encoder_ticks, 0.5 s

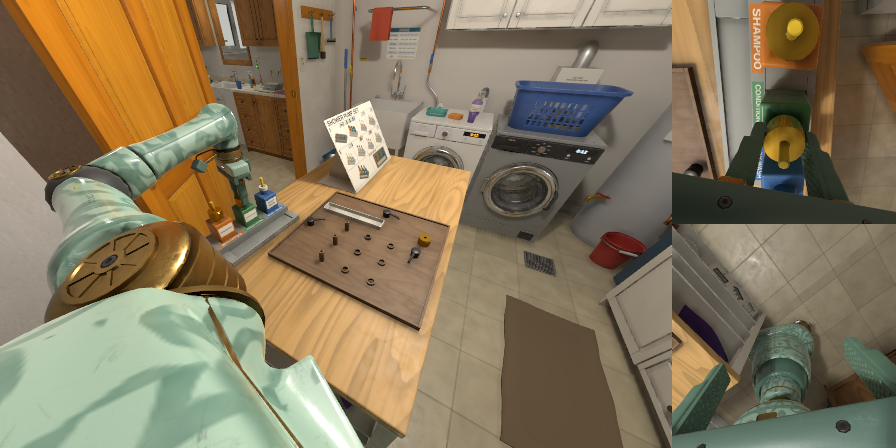R joints 128 32 -99 106 151 -110 108, 432 -115 260, 0 0 -100, 0 -100 0, 110. L joints 112 112 -94 85 126 -122 -156, 224 699 126, -1 0 -100, -16 99 1, 35. Torso joints 302. Base. Head 55 39. Camera 129 70 489, 45 63 -63, 82 -57 0
3505,2410,925,3257,3767,800,3276,110,3321,3324,977,3016,3477,664,270,35,302,0,0,2048,2673,2493

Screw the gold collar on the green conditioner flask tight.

3505,2409,925,3256,3768,799,3276,110,3330,3326,966,3016,3474,668,190,33,302,0,0,2048,2673,2493
